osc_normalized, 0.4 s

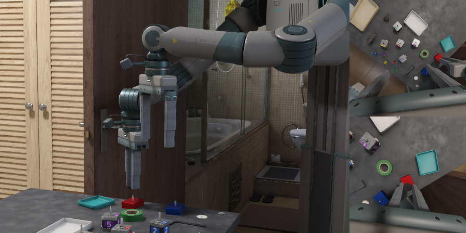R 671 -61 74, 0 0 -100, 0 -100 0, 31. L 703 167 252, 0 0 -100, 0 -100 0, 128. Camera 1285 1331 473, -47 -87 -12, -88 48 1

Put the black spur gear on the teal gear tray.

[0.258, -0.236, -0.040, 0.013, -0.077, 0.222, 0.98, 0.000, 0.000, 0.000, 0.000, 0.000, 0.000, -1.00]
